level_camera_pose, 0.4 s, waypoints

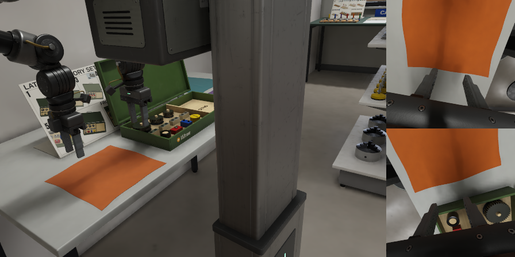R -215 402 984, 0 100 0, -76 0 64, 50. L -375 402 790, 0 100 0, 77 0 -64, 51. Base. Camera 530, -3 41 91, 100 7 0
R446601496500600500424500564050 L406601447500600500577500436051 B500500500

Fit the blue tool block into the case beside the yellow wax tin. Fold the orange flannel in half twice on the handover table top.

R446601496500600500424500565050 B501500534
